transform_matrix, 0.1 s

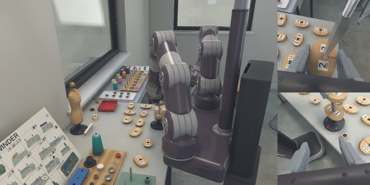R 235 -376 157, 21 73 -65, 96 -29 -1, 66. L 333 -229 169, 22 -73 -64, -96 -28 0, 58. Base. Camera -178 877 756, 46 -79 -41, -87 -49 -3
right matrix: 0.196 0.957 0.215 0.235 0.620 -0.291 0.729 -0.376 0.760 -0.009 -0.650 0.157; gripper: 0.066
left matrix: 0.180 -0.959 0.219 0.333 -0.619 -0.284 -0.732 -0.229 0.764 -0.004 -0.645 0.169; gripper: 0.058
base: 0.000 0.000 0.000

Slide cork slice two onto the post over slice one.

right matrix: 0.196 0.957 0.214 0.235 0.619 -0.290 0.730 -0.376 0.760 -0.011 -0.650 0.157
left matrix: 0.179 -0.959 0.221 0.333 -0.617 -0.285 -0.734 -0.229 0.767 -0.005 -0.642 0.127; gripper: 0.049
